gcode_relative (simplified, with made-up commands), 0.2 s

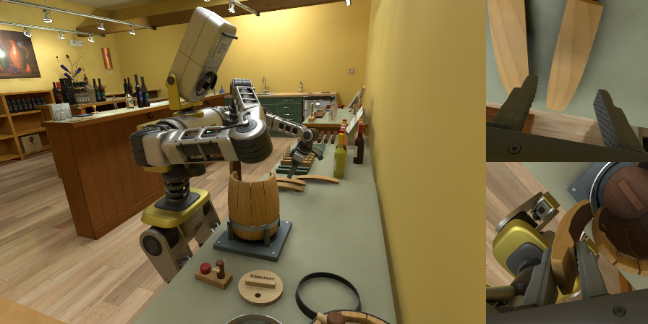R 190 44 306, -19 12 -97, 84 -49 -22, 21. L 305 424 89, -40 2 -91, -4 -100 0, 60. Base. Camera 557 -791 554, -36 88 -31, 93 37 -5

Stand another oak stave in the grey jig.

T1 G91 G1 X4.3 Y-2.4 Z-2.3 A0.0 B0.0 C0.0 S0.0
T2 G91 G1 X-4.0 Y-0.2 Z-8.3
